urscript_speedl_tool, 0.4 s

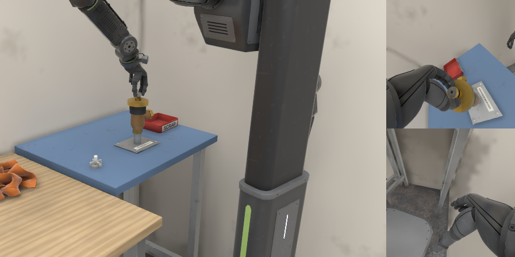R 289 767 1393, -21 93 -30, -57 13 81, 81, tips 13 -10 103, 18 89 104, 3 90 105, -11 90 102, -24 88 86. L -169 386 1406, -4 100 -9, -36 -9 -93, 29, tips 13 -19 104, 20 -60 105, 5 -60 105, -8 -34 55, -18 -33 50. Base. Camera 1402, 2 34 94, 100 -6 0

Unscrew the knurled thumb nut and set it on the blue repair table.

speedl(in_tool([-0.001, 0.001, 0.000, 0.00, 0.00, 0.00]), a=5) # right
rq_move(0) # right
set_thumb([0.000, 0.000, 0.000]) # right
set_index([0.000, 0.000, 0.000]) # right
set_middle([0.000, 0.000, 0.000]) # right
set_ring([0.000, 0.000, 0.000]) # right
set_little([0.000, 0.000, 0.000]) # right
speedl(in_tool([-0.002, -0.003, 0.000, 0.01, -0.05, 0.45]), a=5) # left
rq_move(165) # left
set_thumb([0.000, 0.000, 0.000]) # left
set_index([0.000, 0.000, 0.000]) # left
set_middle([0.000, 0.000, 0.000]) # left
set_ring([0.000, 0.000, 0.000]) # left
set_little([0.000, 0.000, 0.000]) # left
set_base([0.000, 0.000, 0.000])
